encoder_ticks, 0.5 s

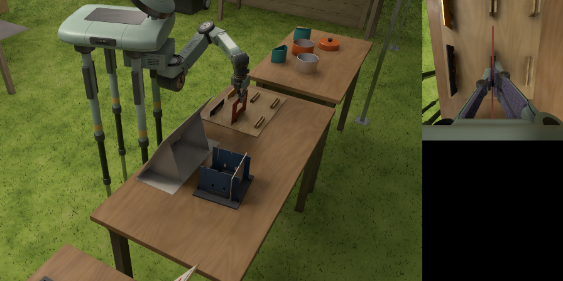R joints -72 110 74 132 76 98 -132, 580 64 116, 8 24 -97, 94 -34 0, 3. Torso joints 609. Base. Camera 662 -1733 1183, -10 79 -60, 99 15 3
1228,3303,2892,3544,2907,3160,551,3,609,0,0,2048

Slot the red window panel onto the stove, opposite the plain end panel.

1222,3323,2848,3520,2866,3184,568,0,609,0,0,2048
